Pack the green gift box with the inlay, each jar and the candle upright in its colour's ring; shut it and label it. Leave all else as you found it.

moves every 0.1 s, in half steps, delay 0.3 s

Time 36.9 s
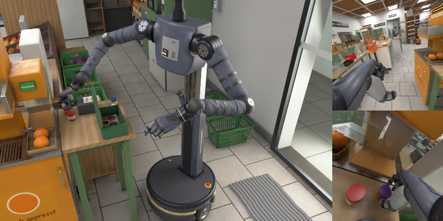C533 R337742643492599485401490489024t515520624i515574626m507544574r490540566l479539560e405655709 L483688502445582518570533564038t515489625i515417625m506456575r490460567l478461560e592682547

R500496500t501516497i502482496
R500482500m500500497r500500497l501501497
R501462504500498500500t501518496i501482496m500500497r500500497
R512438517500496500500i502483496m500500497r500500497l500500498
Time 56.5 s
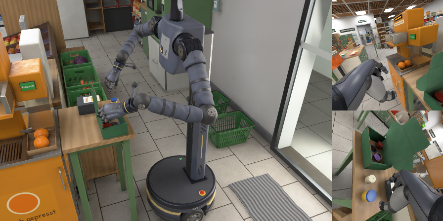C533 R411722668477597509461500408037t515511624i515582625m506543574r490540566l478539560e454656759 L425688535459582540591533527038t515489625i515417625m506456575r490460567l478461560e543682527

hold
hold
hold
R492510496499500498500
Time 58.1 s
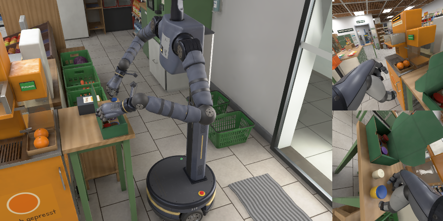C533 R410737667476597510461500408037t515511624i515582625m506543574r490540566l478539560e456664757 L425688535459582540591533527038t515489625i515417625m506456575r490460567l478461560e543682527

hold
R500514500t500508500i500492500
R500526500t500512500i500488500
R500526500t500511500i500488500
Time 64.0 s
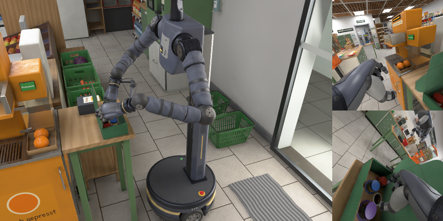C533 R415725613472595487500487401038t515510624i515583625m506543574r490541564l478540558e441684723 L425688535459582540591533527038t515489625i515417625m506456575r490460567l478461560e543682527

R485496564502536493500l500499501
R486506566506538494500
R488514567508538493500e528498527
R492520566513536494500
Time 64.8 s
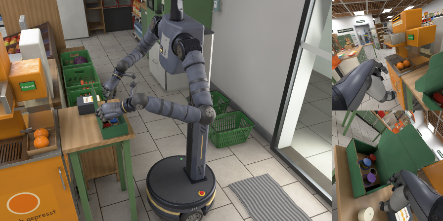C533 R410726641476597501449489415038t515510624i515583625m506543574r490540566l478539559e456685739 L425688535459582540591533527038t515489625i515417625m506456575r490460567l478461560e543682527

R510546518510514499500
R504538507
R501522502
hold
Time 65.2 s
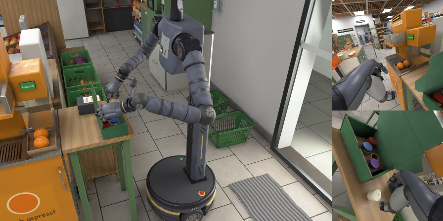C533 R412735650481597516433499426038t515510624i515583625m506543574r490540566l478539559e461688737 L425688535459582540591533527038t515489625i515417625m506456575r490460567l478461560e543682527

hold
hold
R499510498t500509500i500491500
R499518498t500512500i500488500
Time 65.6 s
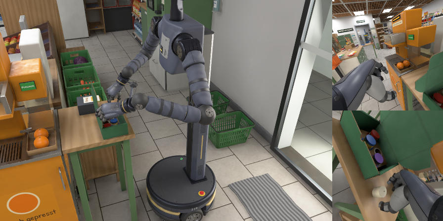C533 R413739651481597517432500426038t515510624i515583625m506543574r490540566l478539559e462689737 L425688535459582540591533527038t515489625i515417625m506456575r490460567l478461560e543682527

R500522500t500511500i500488500
R500518500t500510500i500493500
R500514500t500508500i500495500
R500510500t501500499
R500508500t501505498i501489497m500500498r500501498l500500499
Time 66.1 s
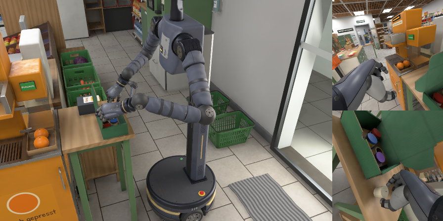C533 R412743650481597517432500426020t515522624i515571626m506543574r490540566l478539559e463690736 L425688535459582540591533527038t515489625i515417625m506456575r490460567l478461560e543682527

Rt502512497i503483496m500500497r500500497l501500497
Rt502515497i503483496m500500497r500500497
R503498501t502517497i503483496m500500497r500500497l501501497
R503482501t502517496m500500497r500500497
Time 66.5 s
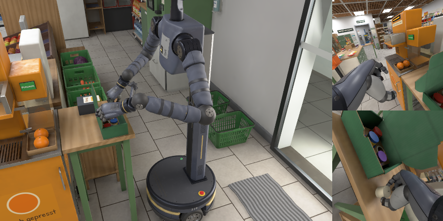C533 R412744650481597517432500426019t515522624i515569625m507543573r490540565l478539559e463690736 L425688535459582540591533527038t515489625i515417625m506456575r490460567l478461560e543682527

R498464501500498500500m500500497r500500497l500501498
R478446497500486500500m500500497r500500497l500500498
R463438491500474500500
R461438483500466500500m500500497r500501497l500501498
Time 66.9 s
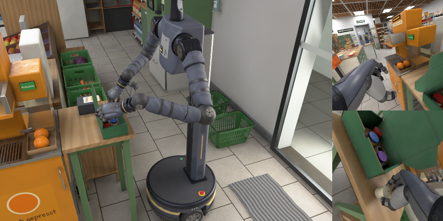C533 R413742650481597517433500426018t515523624i516568626m507543569r490540561l479540555e463689737 L425688535459582540591533527038t515489625i515417625m506456575r490460567l478461560e543682527

R470444474500462500500
R483448468500460500500
R495450460500460500500t502516496m500501498r499501499l500501499
R505454452500462500500
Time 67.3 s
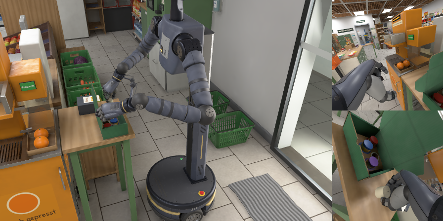C533 R406729648478597514448500414018t515523624i516568626m507543565r490541558l479541553e451682738 L425688535459582540591533527038t515489625i515417625m506456575r490460567l478461560e543682527

R513460443499462498500
R517466436499462498500m500501499r500502499l500500499
R519474431500460500500
R518488427500460500500
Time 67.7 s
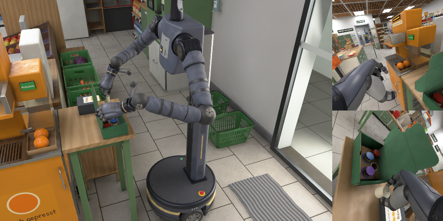C533 R406718636474596506479500402018t515523624i516568626m507544563r490542556l478542551e442678734 L425688535459582540591533527038t515489625i515417625m506456575r490460567l478461560e543682527

R513502424500462500500
R502526423499462498500
R491548429497464499500
R486572446498472501500
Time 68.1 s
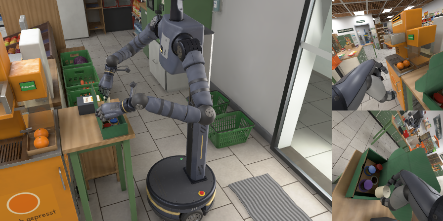C533 R409715623474597500504501400019t515523624i516568626m507545562r490543556l478542551e433678722 L425688535459582540591533527038t515489625i515417625m506456575r490460567l478461560e543682527

R487582466498480501500
R491568486500490500500
R497546497
R501522502
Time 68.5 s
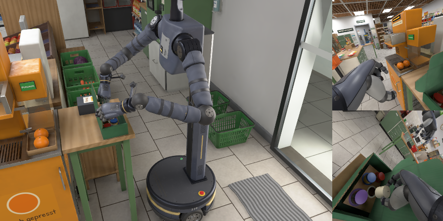C533 R407727609475597493527500404019t515523624i516568626m507545562r490543556l478542551e431681710 L425688534459582540591533527038t515489625i515417625m506456575r490460567l478461560e543682527

hold
hold
hold
R501504496
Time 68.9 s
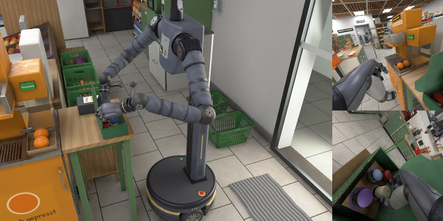C533 R406735608475597492530500405019t515523624i516568626m507545562r490543556l478542551e432683709 L425688535459582540591533527038t515489625i515417625m506456575r490460567l478461560e543682527

R502510493
R504516492
R501520497
R502522499
R500522500
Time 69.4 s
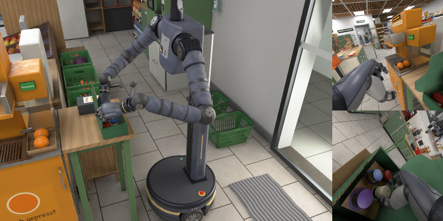C533 R406737607475597492530500405019t515523624i516568626m507545562r490543556l478542551e433684708 L425688535459582540591533527038t515489625i515417625m506456575r490460567l478461560e543682527

R502518499
R501510497
hold
hold
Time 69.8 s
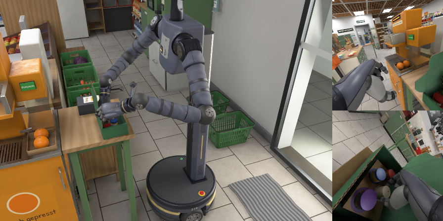C533 R406741607475597493530500405019t515523624i516568626m507545562r490543556l478542551e434685707 L425688535459582540591533527038t515489625i515417625m506456575r490460567l478461560e543682527

R500500500t503517496i501485495
hold
Rt502513498i501488497 L499500503t500495500i500504500
R502500499t500504499i501496499 L492504513501498504500t500489499i500510499m500500499r500500499l501500499
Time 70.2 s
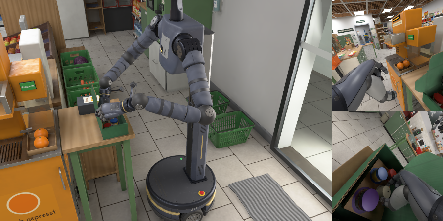C533 R407742607475597492530500405019t515522624i516567625m507545562r490543556l478542551e434685707 L425688535459582540591533527038t515489625i515417625m506456575r490460567l478461560e543682527

R502502499t499499500i501501501 L483508531503498509500t500497500i500503500l501500500
R500502500t500498500i501502500 L473506557505496515500t501489499i501511499m500500499r500500499l500500499
R500500500t500498500i501504500 L464500581504492518500t500503500i500498500m500500501l500500501
R500498500t500497500i500505500 L464490594502490518500m500500501l500500501
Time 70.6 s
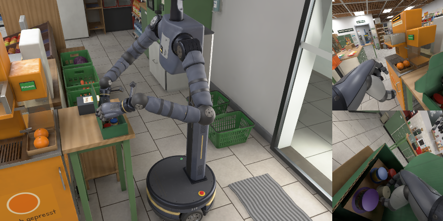C533 R407742607475597492530500405021t515521624i515567625m507545562r490543556l478542551e434685707 L424688537457581540590534528027t515482624i515424625m506456574r490460566l479461560e542685529

R501492502t500492500i499511500m500499505r500498504l501499504 L467480599499492517500i499494501l501500500
R499478503m500498507r500499503l500499503 L470474600496492512500
R499462503t500497500m500499508r500498506l501498505 L472472600490490509500e443550603
R501442504497502499500m500500506r500499504l500499503 L472474600485490507500r500500501e441542608
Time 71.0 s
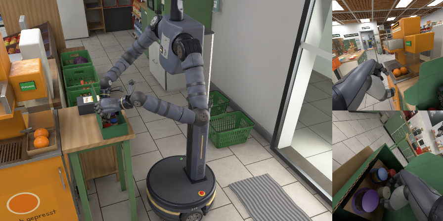C533 R407742606475597492530500405027t515517624i516573626m507545562r490543556l478542551e434685707 L417687554445574539583544533029t515484624i515423625m506456575r490460566l479461560e536697544

R504432511496506495500m500500505r500500504l500500504 L470480600482490502500e440526585
R509444527490514489500t500501500r500500502l500500503 L467488599479492499500e440510547
R514462535486522482500r500500502 L469494590476492497500e440500517
R516476541482526478500 L478500566478494497500e451494499
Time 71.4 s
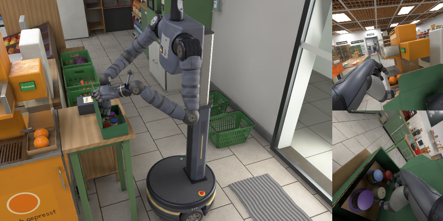C533 R407731608476597491528498404035t515513624i515580625m507544573r490541563l478540557e432682710 L409682578438574528578552534031t515485624i515421626m506456575r490460566l479461560e523706565

R516478541483528480500r500500502l501500501 L487502542485496499500e466492492
R515478539483528480500r500499501 L494502519e482494491
R514478537483526480500r500499501
R513480540483526480500
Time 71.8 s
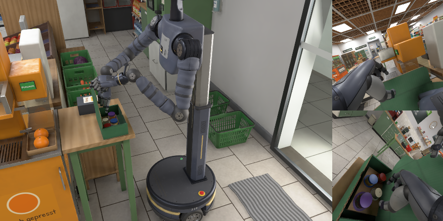C533 R410725615486598484512485402034t515513624i515580625m507543574r490541565l478539559e437682722 L404681591439578515577556530031t515485624i515421626m506456575r490460566l479461560e513705567

R511480541483526480500
R510480543483526480500 L500500500499500498500
R508482544483526480500
R504484545485526480500 L500500500
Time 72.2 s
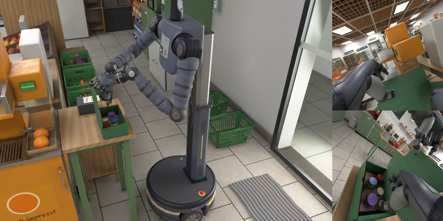C533 R414719624497596472487472405034t515513624i515580625m507543574r490540566l479540559e445681734 L404681593438578513577556530031t515485624i515421626m506456575r490460566l479461560e512705566

R502484546485526480500
R499486547483528480500
R497488547483528480500
R493488549484526482500
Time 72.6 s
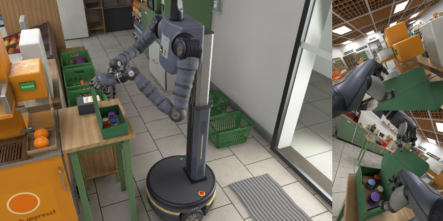C533 R415715633504592460464464414034t515513624i515580625m507543574r490540566l479540559e453677745 L404681593439578513578556530031t515485624i515421626m506456575r490460566l479461560e512705566

R488490548484526482500
R484492547483528480500
R481494544483528480500
R478496541484526482500
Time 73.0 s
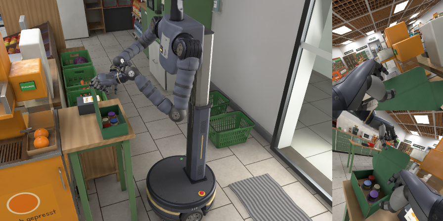C533 R414713642507586450445461426034t515513624i515580625m507543574r490540566l479540559e460670755 L404681593439578513578556530031t515485624i515421626m506456575r490460566l479461560e512705566

R475498538484526482500
R469500533484528482500
R466500524484528482500
R462502512484528482500
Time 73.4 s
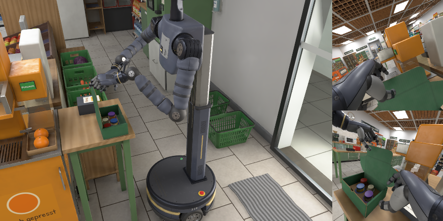C533 R410711650507578438426462444034t515513624i515580625m507543574r490540566l479540559e464663760 L404681593439578513578556530031t515485624i515421626m506456575r490460566l479461560e512705566

R457506504481528481500
R453508490482528483500
R448510477484526482500
R446514459484526482500
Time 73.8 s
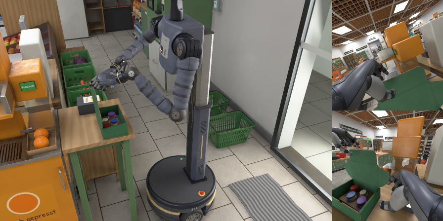C533 R401711654502567426411468468034t515513624i515580625m507543574r490540566l479540559e471671758 L404681593439578513578556530031t515485624i515421626m506456575r490460566l479461560e512705566

R448514445484524484500
R463510451490520489500
R476506466496512493500
R488502483497506499500
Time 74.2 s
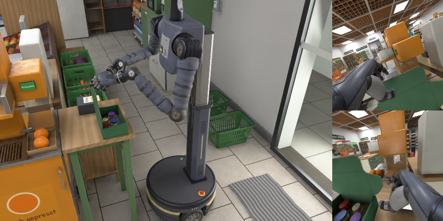C533 R389713646496557418403477489034t515513624i515580625m507543574r490540566l479540559e476692739 L404681593439578513578556530031t515485624i515421626m506456575r490460566l479461560e512705566

R496500495
hold
hold
hold
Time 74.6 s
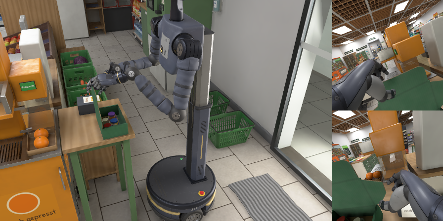C533 R386714641493555417402480495034t515513624i515580625m507543574r490540566l479540559e477698730 L404681593439578513578556530031t515485624i515421626m506456575r490460566l479461560e512705566

Le495492472
Le488482445
Le484474434
Rt500502500i500498500 L500502500e485472435
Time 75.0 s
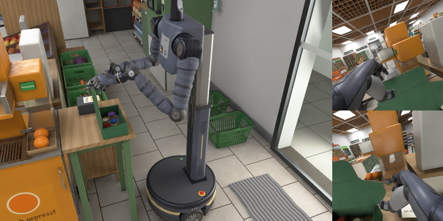C533 R386714642492555417402480495034t515513624i515580625m507543574r490540566l479540559e477698730 L404681593439578513578556530031t515485624i515421626m506456575r490460566l479461560e512704564

Rt500504500i500496500 L502518499e500482456
Rt500501500i500499500 L504538501e522498482
L510542505e532506500
Ri500501500 L515532508e531508505
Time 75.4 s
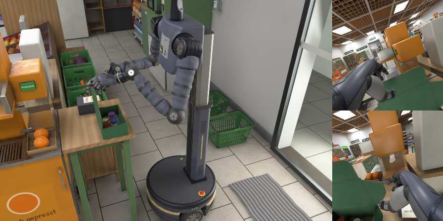C533 R386714641492555417402480495033t515514624i515579625m507543574r490540566l479540559e477698730 L404682593439578513577556530031t515485624i515421626m506456575r490460566l479461560e509699552

L521520508499500503500e532508506
L529514512499500504500e536510507
Rt500501500 L533516512498500507500
L532522513497500509500i500503499m500500499
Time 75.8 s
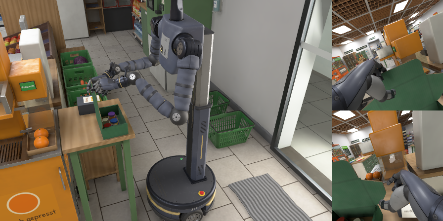C533 R386714642492555417402480495032t515515624i515579625m507543574r490540566l479540559e477697730 L406689594439578513577556530032t515485624i515421626m506456575r490460566l479461560e516701552

L527530510494500515500
L521542508492500521500
L515554506489500525500i501504500m501501499
L507564502489500525500i501506500m501502498e569510549
